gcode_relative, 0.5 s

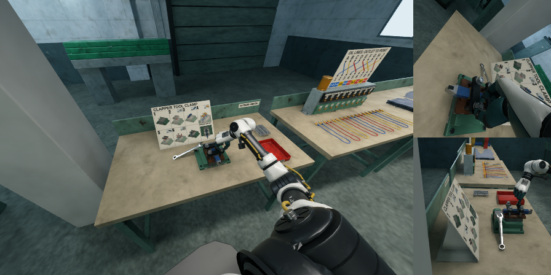R 505 -433 992, 17 -14 -97, 63 78 0, 6, tips 16 32 124, 15 61 125, 6 45 63, -10 43 55, -22 42 51. Base. Camera 62 -51 1568, 65 -41 -65, -53 -85 0

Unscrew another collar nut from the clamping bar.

G91 G1 X0.8 Y-0.5 Z-0.2 A-2.9 B-1.6 C48.4 S0.0
M100 (thumb) -1.6 -1.3 0.6
